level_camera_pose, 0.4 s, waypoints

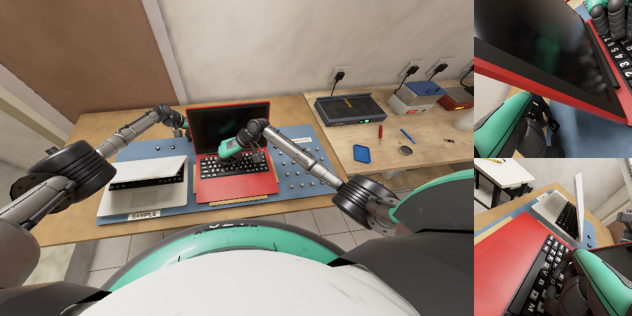R -32 580 335, 0 100 1, -99 0 -12, 5, tips 18 33 106, 18 60 108, 6 44 64, -10 42 58, -21 41 52. L -180 603 490, 0 100 0, -84 0 -54, 17, tips 16 -24 107, 17 -68 108, 6 -43 74, -10 -40 66, -21 -39 59. Base. Head -7 58. Camera 1465, 0 85 53, 100 0 0
R492645334500600501401500488005t500500500i500500500m500500500r500500500l500500500 L455651373500600500416500446017t500500500i500500500m500500500r500500500l500500500 B500500500 E500500

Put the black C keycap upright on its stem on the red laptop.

R492645334500600501401500489000t500504498i501497498l501499501 L455651373500600500416500446010t501495500i500506500m501500501r500501500l501500501
